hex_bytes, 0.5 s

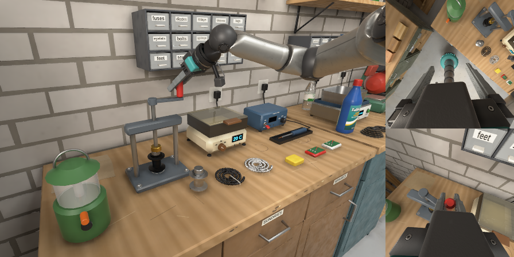R -60 154 716, -59 64 49, 63 0 77, 22. L -59 -63 320, 0 100 0, 24 0 97, 80. Camera 461, 0 39 92, 100 0 0

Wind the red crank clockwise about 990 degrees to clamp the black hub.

67840B620800800800E0C800801800800800800000
